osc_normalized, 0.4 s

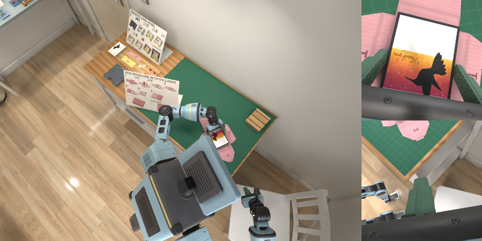R 450 -127 1000, 14 66 -74, 98 -21 1, 0. L 499 279 852, 1 -57 -82, -100 0 -1, 104. Base. Camera 113 -145 2399, 12 39 -91, 91 -42 -6

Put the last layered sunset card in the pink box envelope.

[0.000, 0.000, 0.000, 0.000, 0.000, 0.000, 1.00, 0.005, 0.001, -0.038, -0.010, 0.004, -0.002, -1.00, 0.000, 0.000, 0.000]
